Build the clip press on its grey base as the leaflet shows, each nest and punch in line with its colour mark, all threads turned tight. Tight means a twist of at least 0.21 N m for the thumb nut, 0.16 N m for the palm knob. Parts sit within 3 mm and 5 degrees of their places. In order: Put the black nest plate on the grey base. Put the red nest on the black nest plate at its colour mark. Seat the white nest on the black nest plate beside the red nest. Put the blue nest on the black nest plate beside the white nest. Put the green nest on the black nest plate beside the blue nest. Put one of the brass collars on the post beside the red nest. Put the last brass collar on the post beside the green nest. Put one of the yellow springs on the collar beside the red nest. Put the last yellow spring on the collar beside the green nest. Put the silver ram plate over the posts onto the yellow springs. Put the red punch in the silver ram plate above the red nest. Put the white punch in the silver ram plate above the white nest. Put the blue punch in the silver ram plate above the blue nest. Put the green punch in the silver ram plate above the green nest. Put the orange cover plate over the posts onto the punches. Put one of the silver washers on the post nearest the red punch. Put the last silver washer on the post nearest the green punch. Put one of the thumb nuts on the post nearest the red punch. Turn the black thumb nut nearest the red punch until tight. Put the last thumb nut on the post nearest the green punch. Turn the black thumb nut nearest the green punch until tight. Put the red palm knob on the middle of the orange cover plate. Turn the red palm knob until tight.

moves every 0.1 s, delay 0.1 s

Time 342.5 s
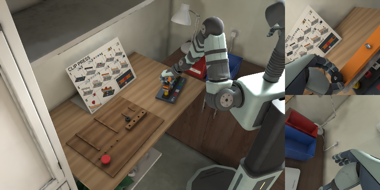C543 R692698571500600500471500596080t513490603i518589604m503590605r489590602e745661504 L536744530501600500589499454021t513478604i520445605m505443605r491466553e573635489

L499499499501529500500r500500498
L498499499501536500500m500510496r500500498
L498499499501537500500
L498499499500537501500t501478492m501510496r500500498
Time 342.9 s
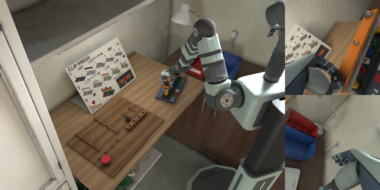C543 R692698571500600500471500596080t513490603i518589604m503590605r489590602e745661504 L536744530501600500564499423021t514478604i519445605m504444605r491466551e563633483

L499499499500538501500t500475491i499511497m501511496r500499498
L499499499500538501500t500472489i499513496m500512495r500499498
L499499499500538500500t499471488i498514495m499513494r500499498
L499499500500538500500r500499498
